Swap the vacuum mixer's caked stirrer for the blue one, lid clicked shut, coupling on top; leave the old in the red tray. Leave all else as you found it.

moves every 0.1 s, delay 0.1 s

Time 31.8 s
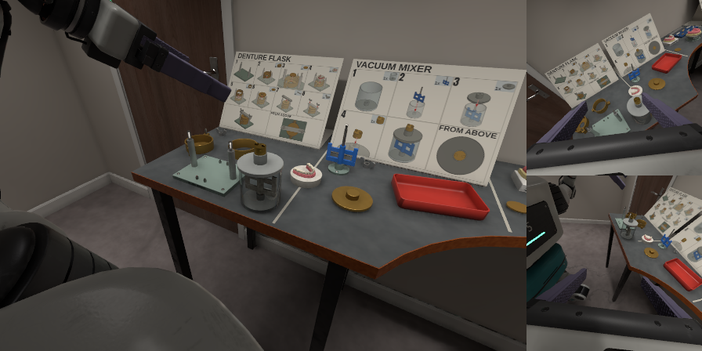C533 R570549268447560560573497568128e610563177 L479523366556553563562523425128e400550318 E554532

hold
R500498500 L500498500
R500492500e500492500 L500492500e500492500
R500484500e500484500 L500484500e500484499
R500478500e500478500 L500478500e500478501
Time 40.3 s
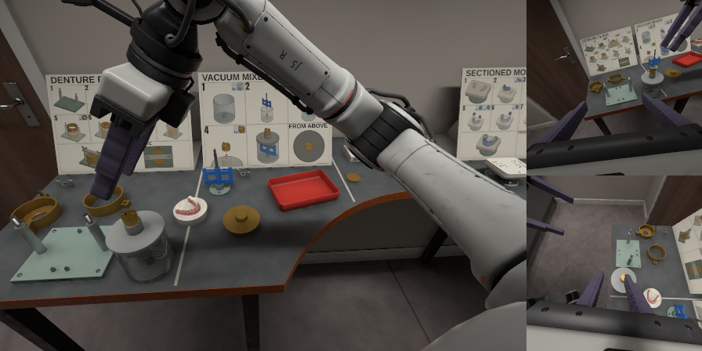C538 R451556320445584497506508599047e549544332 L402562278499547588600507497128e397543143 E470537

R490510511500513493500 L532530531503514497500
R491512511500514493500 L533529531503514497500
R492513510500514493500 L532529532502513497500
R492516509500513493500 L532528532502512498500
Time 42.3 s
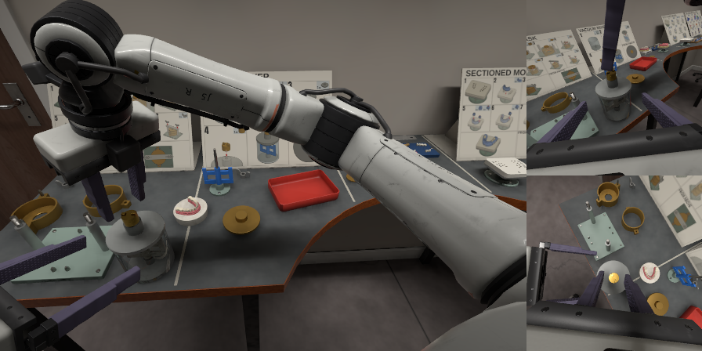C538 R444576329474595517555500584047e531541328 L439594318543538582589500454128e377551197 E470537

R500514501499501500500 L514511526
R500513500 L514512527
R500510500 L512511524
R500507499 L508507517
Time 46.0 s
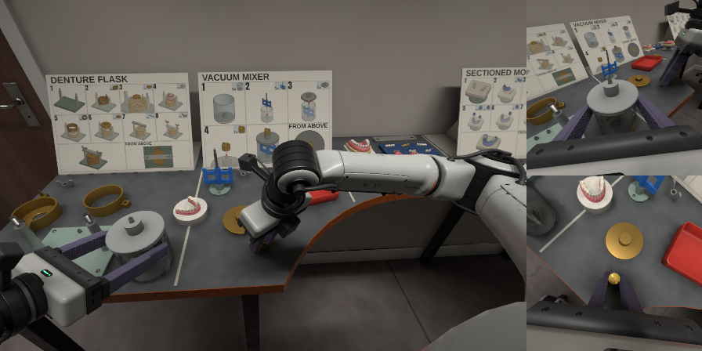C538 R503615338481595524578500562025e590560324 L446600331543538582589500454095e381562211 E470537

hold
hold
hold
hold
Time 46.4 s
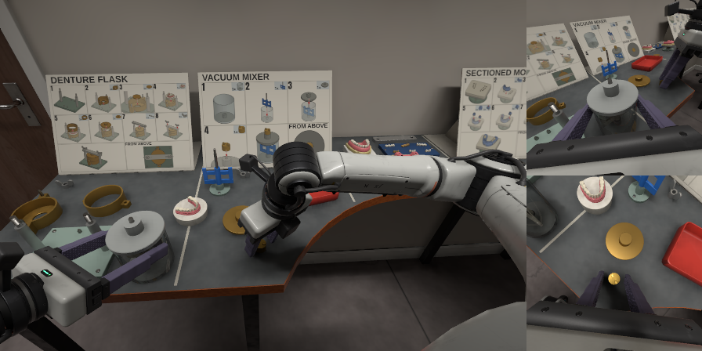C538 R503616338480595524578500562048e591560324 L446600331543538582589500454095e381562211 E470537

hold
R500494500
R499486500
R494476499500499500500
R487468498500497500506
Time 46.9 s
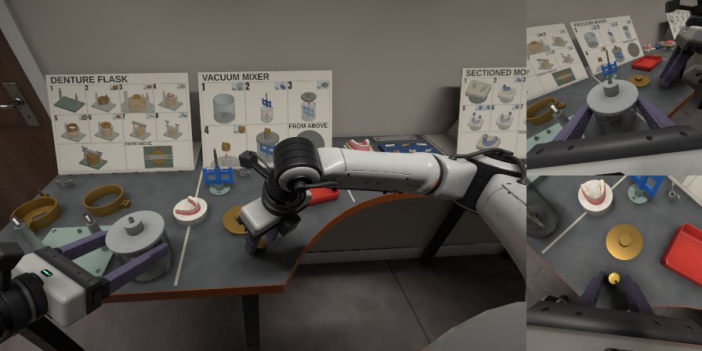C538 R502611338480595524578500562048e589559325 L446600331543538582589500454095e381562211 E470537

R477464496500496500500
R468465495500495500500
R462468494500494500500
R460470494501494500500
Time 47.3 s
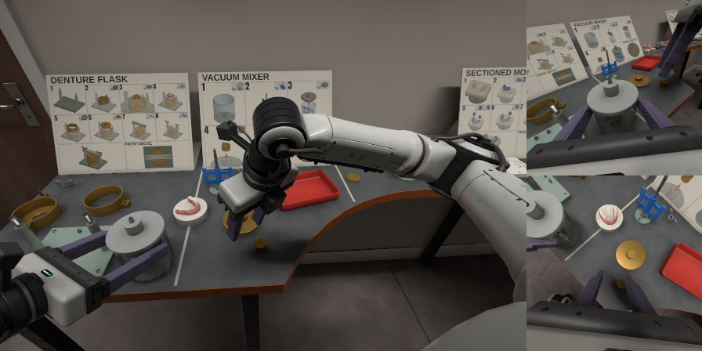C538 R493598337479595523575501567054e579555329 L446600331543538582589500454095e381562211 E470537

R458473493501493500500
R456475493500493500500
R455478493500493500500e459477502
R454481492501493501500e461475499
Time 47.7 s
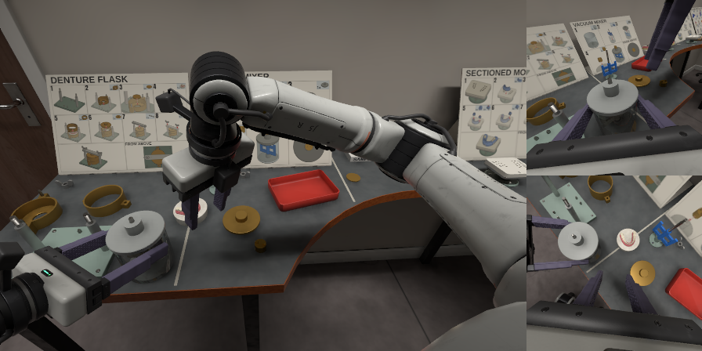C538 R472584333477595520566500575054e554546333 L446600331543538582589500454095e381562211 E470537

R453485492501493501500
R453491493500493501500
R458501494501495501500
R467512495501496501500
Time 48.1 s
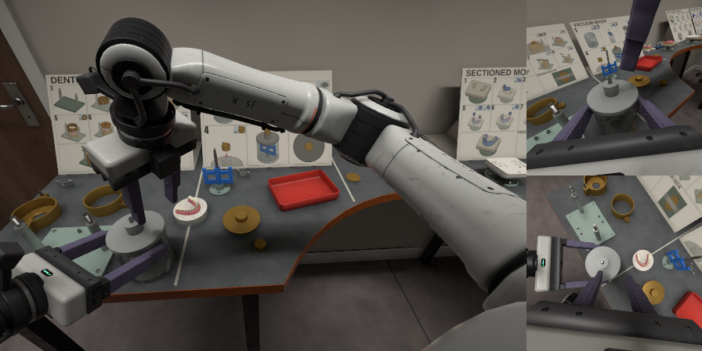C538 R452579330475595518558500581054e536541330 L446600331543538582589500454095e381562211 E470537

R480520497
R492523499500498501500
R497517500
R500510501
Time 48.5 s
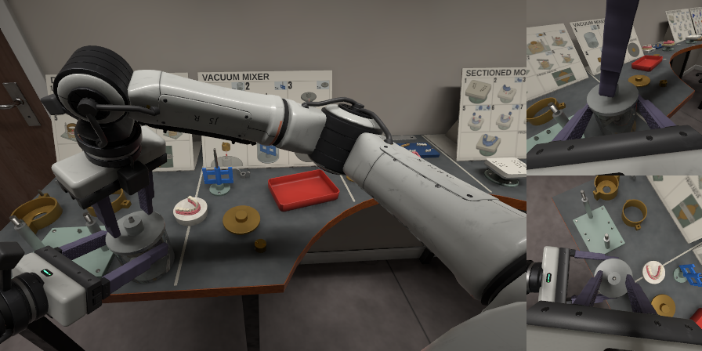C538 R444587329474595518555500583054e533545329 L446600331543538582589500454095e381561211 E470537

R500505500
hold
R500500500
R500500500500500500460
R500500500500500500460
R500500500500500500460
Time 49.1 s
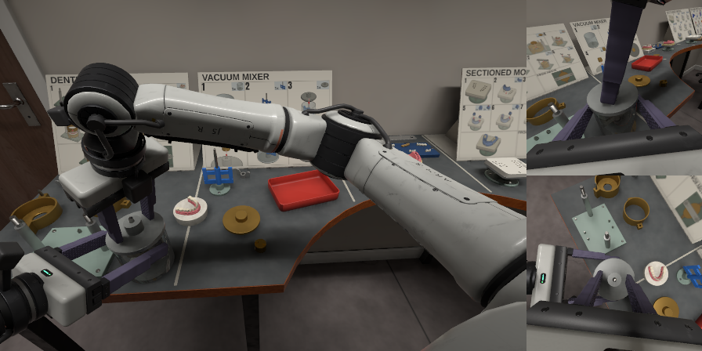C538 R444589329473595518555500583054e533545329 L446600331543538582589500454095e381561211 E470537

hold
R500500500500500500460
R500500500500500500490
R500500500500500500490
R500500500500500500490
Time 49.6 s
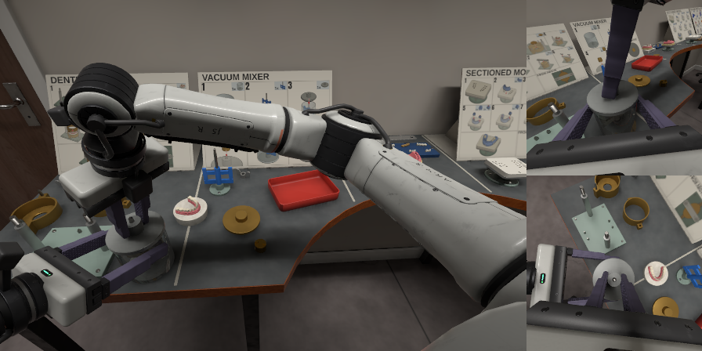C538 R444589329473595518555500583029e533545329 L446600331543538582589500454095e381562211 E470537

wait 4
R500496500
R500492500
R500484500
R501479499
R500472499
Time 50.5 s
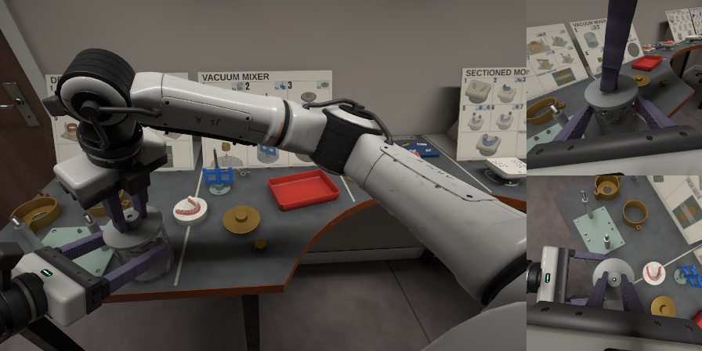C538 R444584329473595518555500583029e533544329 L446600331543538582589500454095e381562211 E470537

R502466500
R514470502
R528480504
R540495507
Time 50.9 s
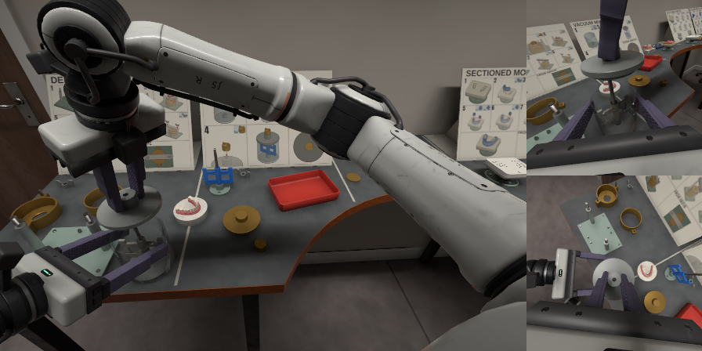C538 R451571330473595518555500583029e537537330 L446600331543538582589500454095e381561211 E470537

R546509507
R545524507
R539535506
R528544504
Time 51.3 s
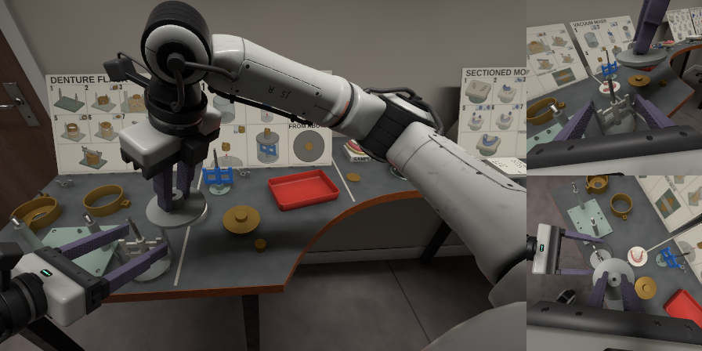C538 R469580333473595518555500583029e556544333 L446600331543538582589500454095e381561211 E470537

R519549503
R510551501
R504549500
R501541500
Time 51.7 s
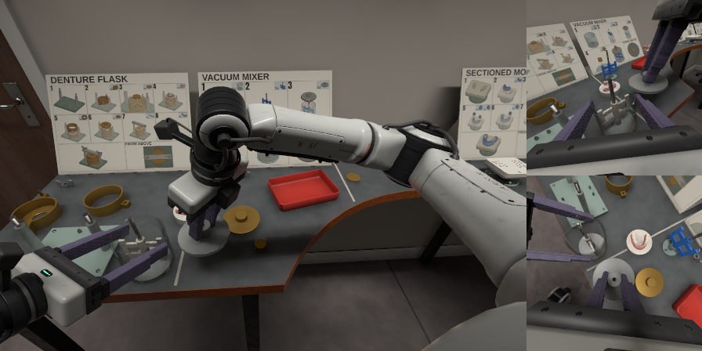C538 R474602333474595518555500583029e565555332 L446600331543538582589500454095e381561211 E470537

R501531500
R500519500
R500511500
R500505500
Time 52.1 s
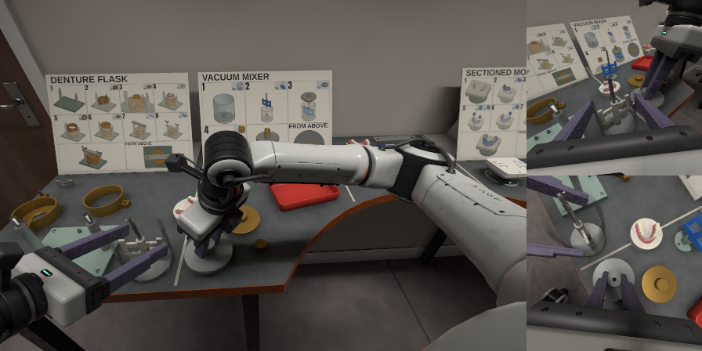C538 R475612333473595518555500583029e566560330 L446600331543538582589500454095e381561211 E470537

R500502500500500500525
hold
hold
hold
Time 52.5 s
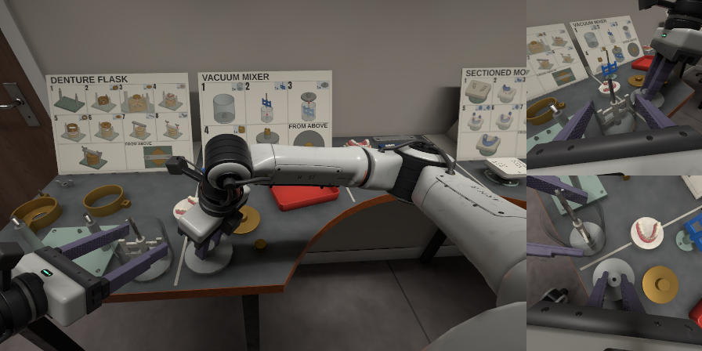C538 R475612333474595518555500583039e566560331 L446600331543538582589500454095e381561211 E470537

R500500500
hold
hold
hold
R500494500
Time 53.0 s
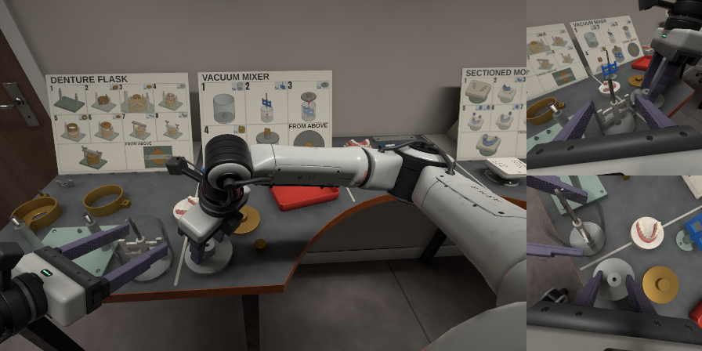C538 R475612333473595518555500583054e566560330 L446600331543538582589500454095e381561211 E470537

R499486500501501501500
R496473499502503503500
R492463497504505505490
R485459494507508507500
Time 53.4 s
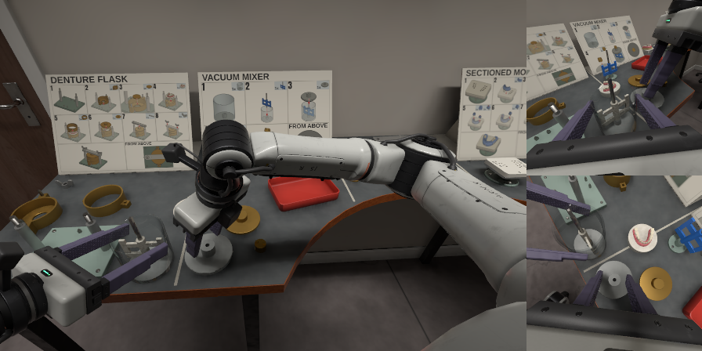C538 R473601333470593522559499581054e565556331 L446600331543538582589500454095e381561211 E470537

R478460492509510509500
R474464490509511509500
R471468490509511510500
R467474490509511510500
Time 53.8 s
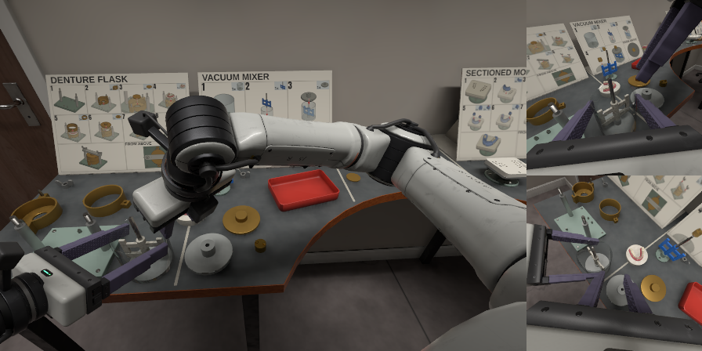C538 R462585329463584540571498570044e552551332 L446600331543538582589500454095e381562211 E470537

R465481491509510509500
R467496496508508508500
R472510501507507507500
R481519506505505505500
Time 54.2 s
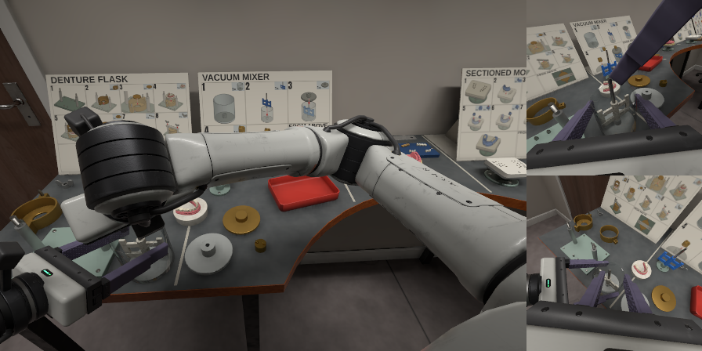C538 R448582327460573555580499560044e536550329 L446600331543538582589500454095e381562211 E470537

R489521507503503503500
R495516506501501502500
R498509504
hold
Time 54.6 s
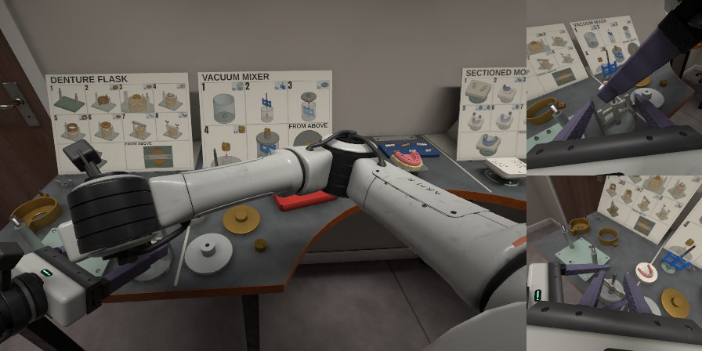C538 R444589330459571558582500557044e536554328 L446600331543538582589500454095e381561211 E470537

R500502500
hold
R500500500500500500460
R500499500500500500460
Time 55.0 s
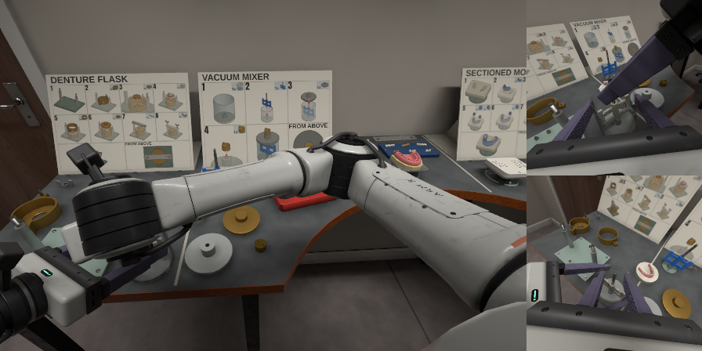C538 R444590330459571558582500557044e536555328 L446600331543538582589500454095e381561211 E470537

R500499500500500500460
R500500500500500500468
hold
hold
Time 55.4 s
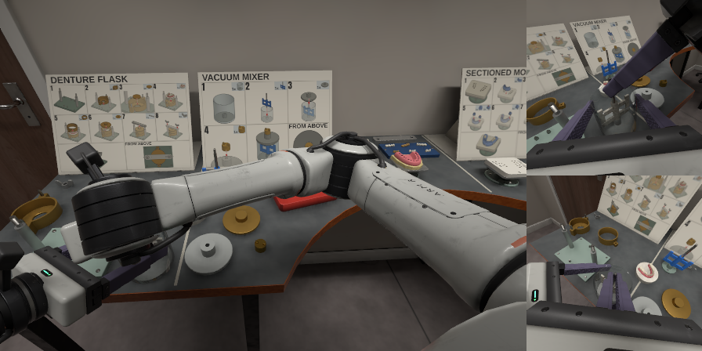C538 R444589330459571558582500557007e536555328 L446600331543538582589500454095e381561211 E470537

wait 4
R500494500
R500485500
R500471500e498474503
R500460500e496463502
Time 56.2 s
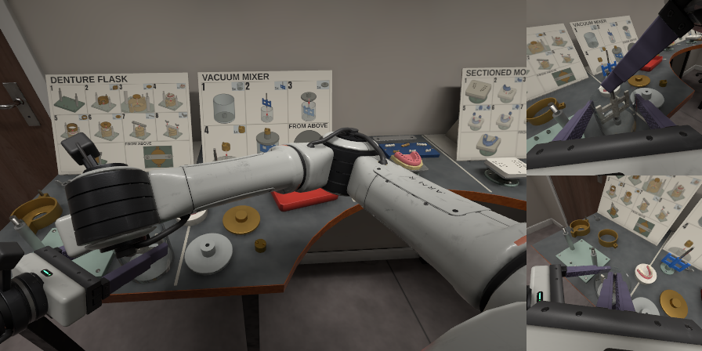C538 R444583330459571558582500557007e535549329 L446600331543538582589500454095e381561211 E470537

R501452500499501501500e496466501
R503450501497503502500e499471500
R511454506494505504500e509473502
R520461512492508505500e520473504
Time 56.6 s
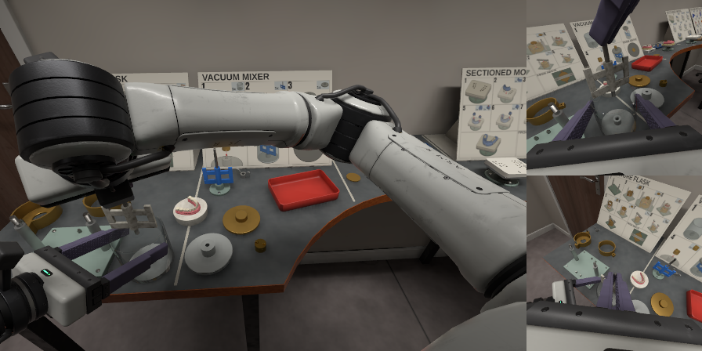C538 R447562331459572556584506554007e536536330 L446600331543538582589500454095e381562211 E470537

R531475519490510507500e533486507
R538487523489511508500e541504509
R540497525488511507500e541511507
R538504524488511507500
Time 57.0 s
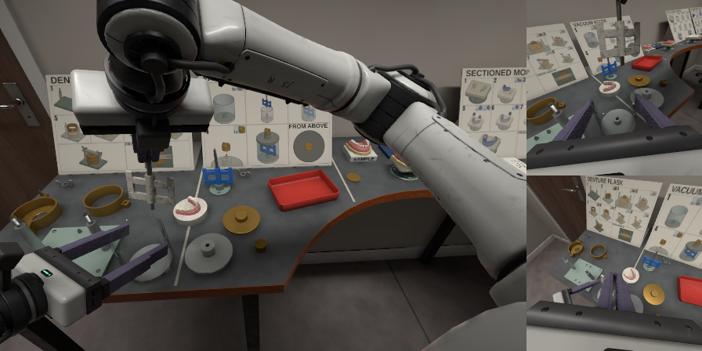C538 R460555338459576551589521540007e548533332 L446600331543538582589500454095e381562211 E470537

R536509522488511507500
R534510521488512507500
R533511520488511507500
R532512519488511508500
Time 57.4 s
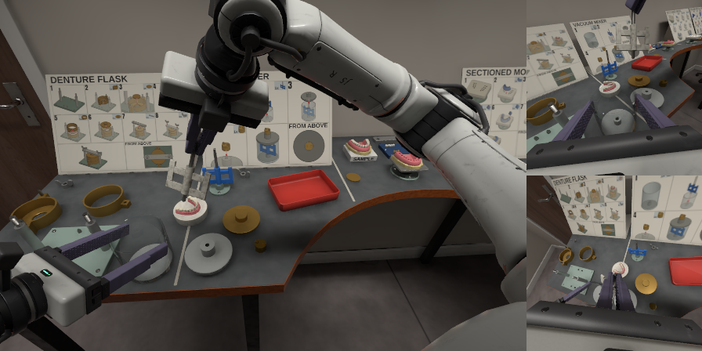C538 R476558348458580543591537519007e566540333 L446600331543538582589500454095e381561211 E470537

R531513519488511508500
R530514518488512507500
R529515518489512507500
R529515518489511507500
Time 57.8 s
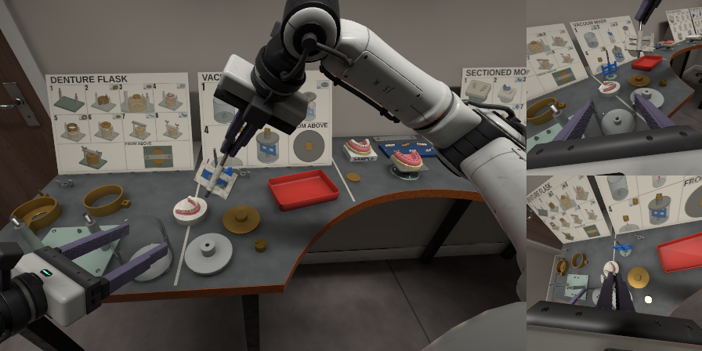C538 R491565357455582535586550492007e586547328 L446600331543538582589500454095e381561211 E470537

R529515517488511507500
R529515517488511508500
R528516518488511508500
R529517518488511507500
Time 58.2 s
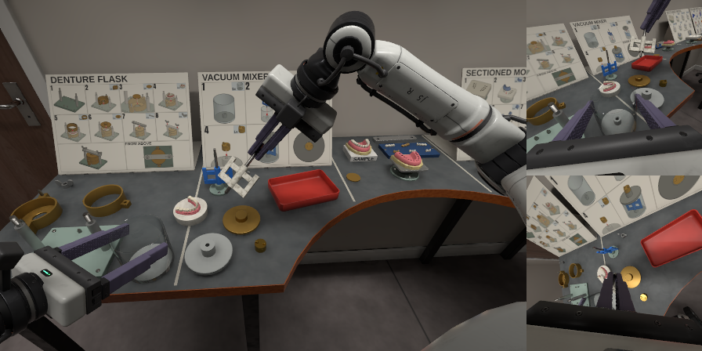C538 R502571364451582529578556472007e597550323 L446600331543538582589500454095e381561211 E470537

R529518518488511507500
R529518518488511508500
R530519518488511508500
R531520519488511507500
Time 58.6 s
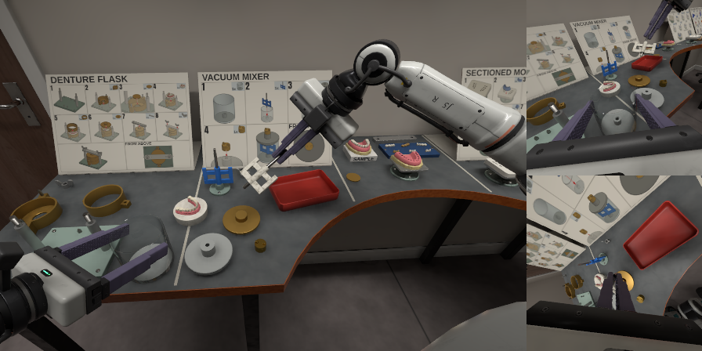C538 R517581373445581521562557446007e609551314 L446600331543538582589500454095e381561211 E470537

R532521521488511507500
R533523521489511507500
R535525522489511507500
R535526522489511507500
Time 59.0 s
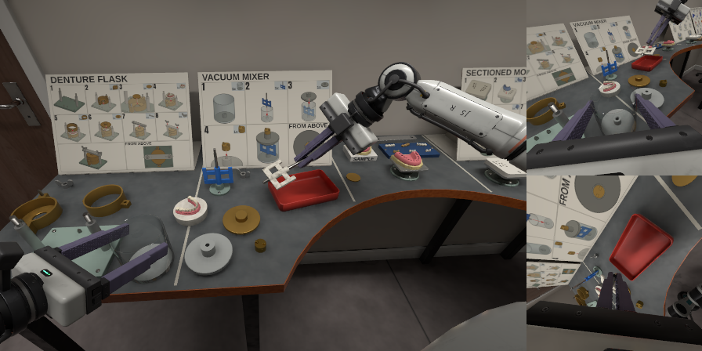C538 R529589380440578517548553430007e613550310 L446600331543538582589500454095e381561211 E470537

R529524519492509505500
R522521514494506503500
R512515507497503502500
R505510502499502501500
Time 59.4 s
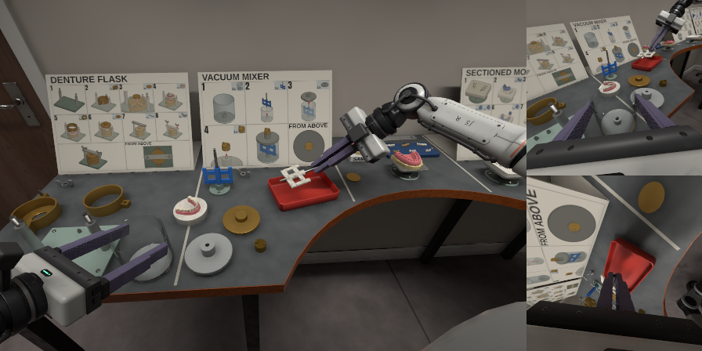C538 R541599388436575515535547419007e614552309 L446600331543538582589500454095e381561211 E470537

hold
hold
R500500500
hold
R499501500499499501500
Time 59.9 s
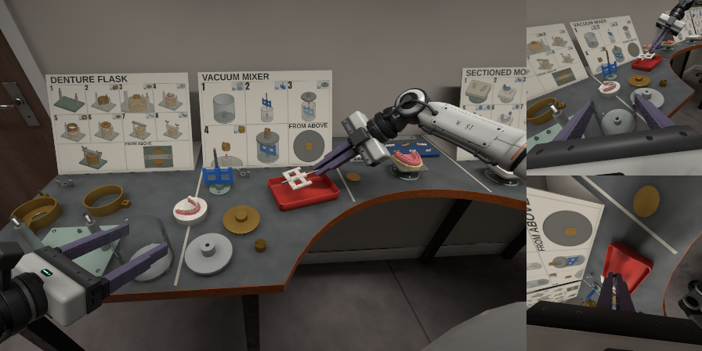C538 R542601388436575516534547418007e615553308 L446600331543538582589500454095e381561211 E470537

R499506499
R499513498
R499519498
R500521499
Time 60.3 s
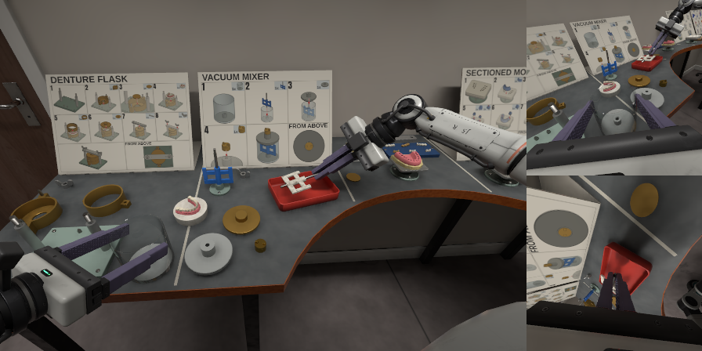C538 R541606388435574515534546418007e614554308 L446600331543538582589500454095e381561211 E470537

R500517500
R500510500
hold
R499501500500499500519
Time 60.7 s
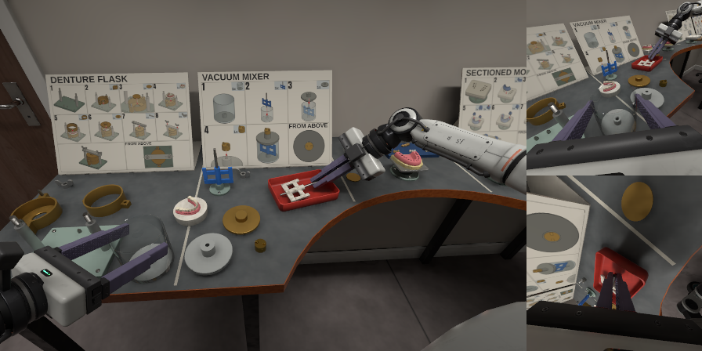C538 R541612387435574515534546418007e614555308 L446600331543538582589500454095e381561211 E470537

hold
hold
hold
R501500500
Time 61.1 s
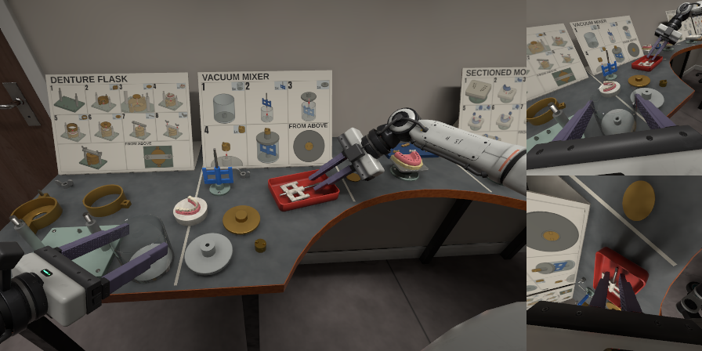C538 R541611388435574514535546418026e613556309 L446600331543538582589500454095e381561211 E470537

hold
hold
hold
R503494499
R506486499500500499500
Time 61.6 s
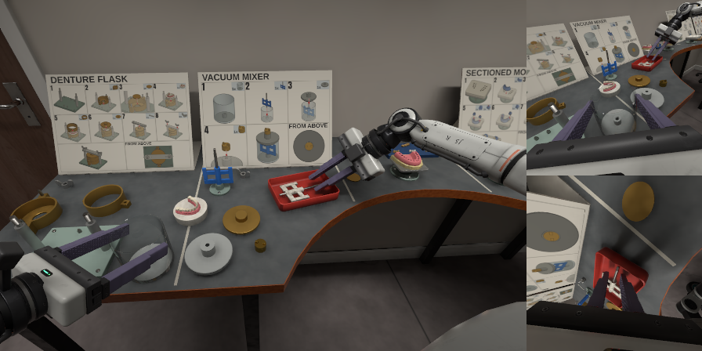C538 R541611387435574514535546418026e613556308 L446600331543538582589500454095e381561211 E470537

R508473498502496497500
R507463496505492496514
R498460497507489494500
R487463498508487492500
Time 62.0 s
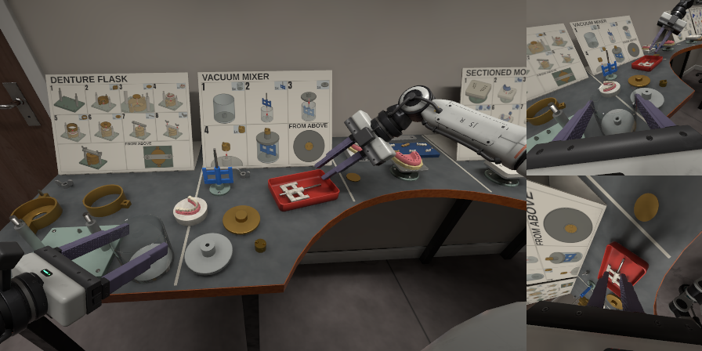C538 R544596386438578513546549426027e614551309 L446600331543538582589500454095e381561211 E470537

R478468499509486492500
R475474500509486492500
R474479500509485492500
R473481500509486492500
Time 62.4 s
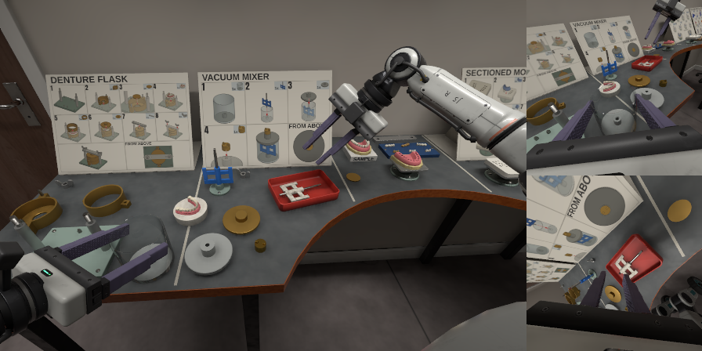C538 R535585386445583511564551442040e608552315 L446600331543538582589500454095e381561211 E470537

R472484501509486492500
R472486501509486492500
R472488501509486492500
R472488502509486493500
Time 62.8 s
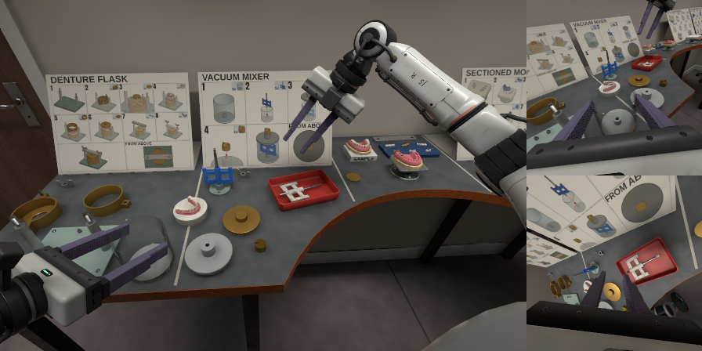C538 R521577387454588512582547468040e593550324 L446600331543538582589500454095e381561211 E470537

R472490502509486493500
R472491502509487492500
R471492502509487492500
R471493502509486492500
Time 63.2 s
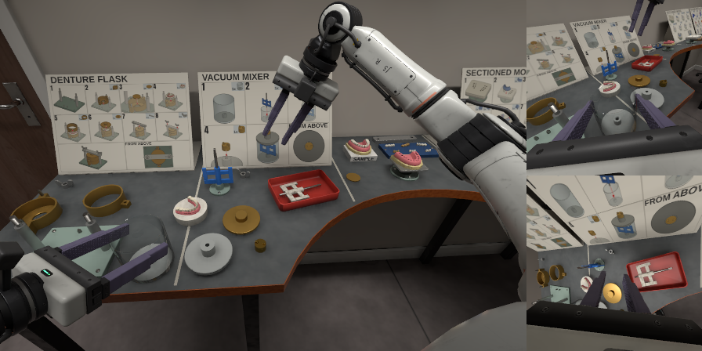C538 R509573387462591515592539492040e581546330 L446600331543538582589500454095e381561211 E470537

R471494502509486492500
R470496503509486492500
R468498503510486493500
R467499503510487493500
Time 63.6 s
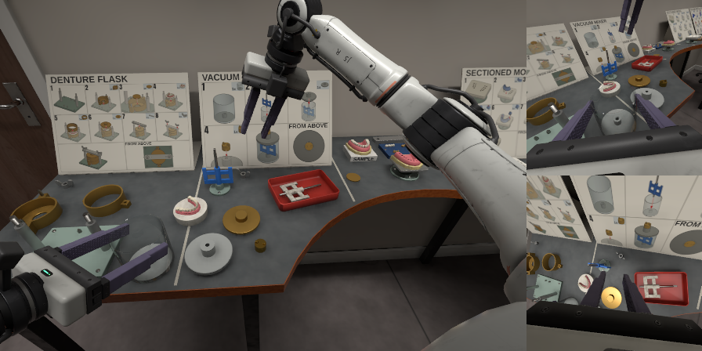C538 R495572389470593520595527518040e568543333 L446600331543538582589500454095e381561211 E470537

R466502503509487492500
R464506503509486492500
R465512503509486493500
R467520503509487493500
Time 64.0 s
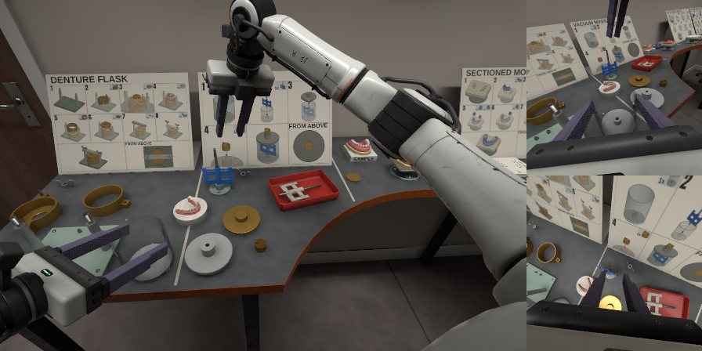C538 R482573390476593526592513538040e557540333 L446600331543538582589500454095e381561211 E470537

R476526503508489494500
R486527502507491495500
R494521501504494497500
R498513500
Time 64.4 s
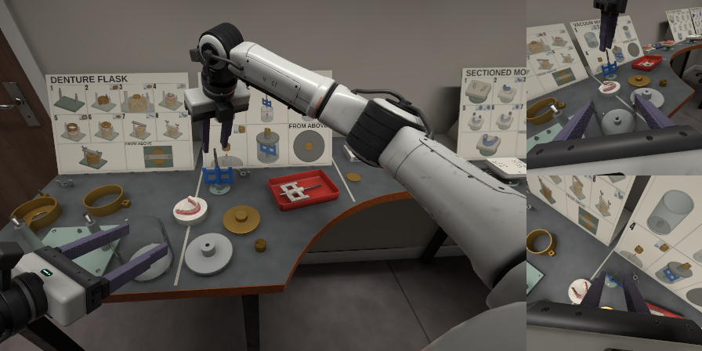C538 R473585391480592533585500553040e548544332 L446600331543538582589500454095e381561211 E470537

hold
R500501500
hold
hold
R501505498501499500500
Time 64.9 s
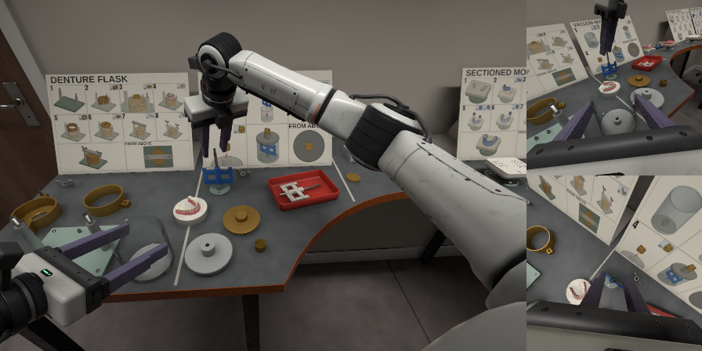C538 R473586391479592533585500553040e549545332 L446600331543538582589500454095e381561211 E470537

R502510497
R502515498
R500516500500500501500
R499513500
